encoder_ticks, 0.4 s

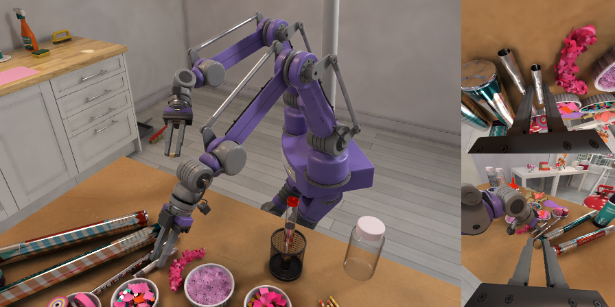R joints -36 26 97 50 47 112, 480 357 195, 16 85 -49, 98 -19 0, 19. L joints 35 28 115 3 50 2, 527 574 15, 45 34 -82, -61 79 0, 18. Torso joints 299. Camera 401 1168 712, -9 -83 -55, -99 11 -1
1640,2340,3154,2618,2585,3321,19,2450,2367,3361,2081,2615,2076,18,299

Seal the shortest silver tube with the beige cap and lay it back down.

1640,2340,3154,2618,2585,3321,0,2450,2360,3358,2082,2615,2075,0,299
